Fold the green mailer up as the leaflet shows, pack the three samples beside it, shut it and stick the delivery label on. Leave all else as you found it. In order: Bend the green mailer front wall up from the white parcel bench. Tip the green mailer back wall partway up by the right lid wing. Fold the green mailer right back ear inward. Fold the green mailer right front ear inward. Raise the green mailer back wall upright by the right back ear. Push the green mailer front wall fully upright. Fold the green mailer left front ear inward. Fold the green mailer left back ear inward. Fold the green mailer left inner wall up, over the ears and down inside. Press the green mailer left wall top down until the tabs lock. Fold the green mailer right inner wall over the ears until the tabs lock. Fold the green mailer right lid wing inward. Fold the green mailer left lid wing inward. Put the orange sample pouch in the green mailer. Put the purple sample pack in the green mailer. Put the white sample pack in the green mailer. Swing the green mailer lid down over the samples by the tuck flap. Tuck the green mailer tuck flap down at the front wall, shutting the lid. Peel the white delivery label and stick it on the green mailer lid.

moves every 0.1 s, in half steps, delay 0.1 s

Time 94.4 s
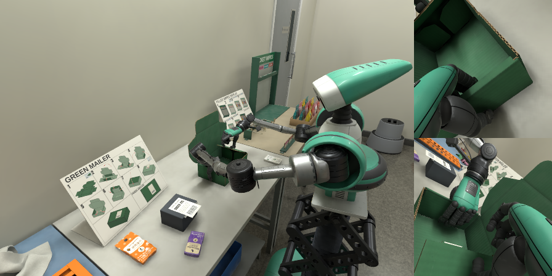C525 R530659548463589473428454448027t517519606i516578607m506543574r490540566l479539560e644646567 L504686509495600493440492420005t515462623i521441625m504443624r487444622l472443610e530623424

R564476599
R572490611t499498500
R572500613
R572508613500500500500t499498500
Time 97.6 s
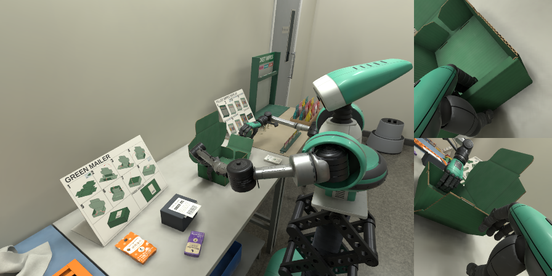C525 R562674591452582468432443455050t515515624i521578626m504581625r488580622l472583609e662646568 L504686509495600493440492420005t515462623i521442625m504443624r487444622l472444609e530623424

R483526475t500499500i500501500
R483514477500498500500
R476494469500494500500l500499500e490500502
R467480460500488500500e481496506
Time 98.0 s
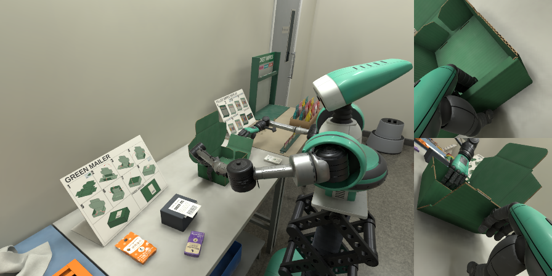C525 R559677586453582467432443454049t515515624i521579626m504579625r488580622l472582609e661648567 L504686509495600493440491420005t515462623i521442625m504443624r487444622l472444609e530623424

R461472454500484500500
R456474449499480498500
R454476448500474500500
R454482448500472500500
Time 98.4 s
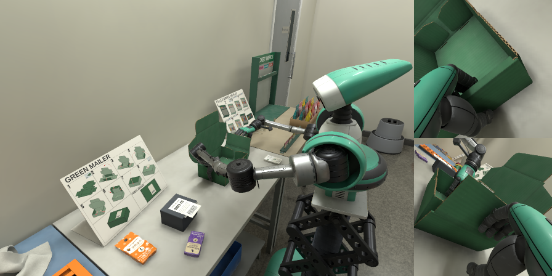C525 R550671575458582461440443444050t515514624i521579626m504579625r488580622l472582609e652648567 L504686509495600493440491420005t515462623i521442625m504443624r487444622l472444609e530623424

R453488446500474500500
R452494444500476500500
R452500444500480500500
R456510447503484497500i500506500
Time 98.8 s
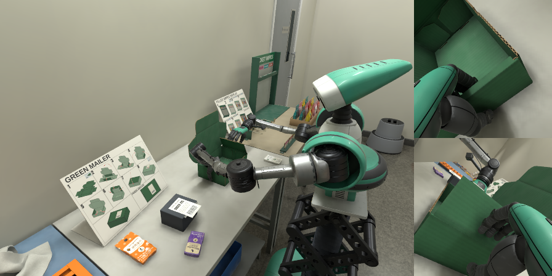C525 R541669565465582454450442435047t515514624i521574625m504579625r488580622l472582609e638647565 L504686509495600493440491420005t515462623i521442625m504443624r487444622l472444609e530623424

R470528461516492487500i500507500
R482536477530498478500i500504500 Lt502487495
R490538487539500474500i500500501e492478512
R492534491535500476500i500498500
